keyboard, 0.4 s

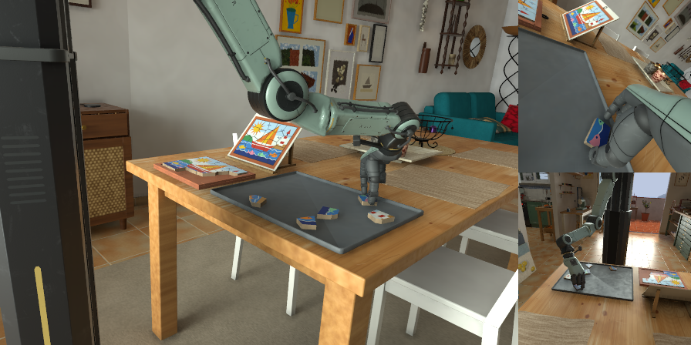R 332 340 1037, 0 100 0, 3 0 100, 41, tips 19 15 149, 19 97 150, 8 52 89, -13 48 80. Base. Camera 371, 1 27 96, 100 -5 0

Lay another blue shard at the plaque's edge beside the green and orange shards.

> f5 x3 thumb 0 2 0 index 0 -2 0
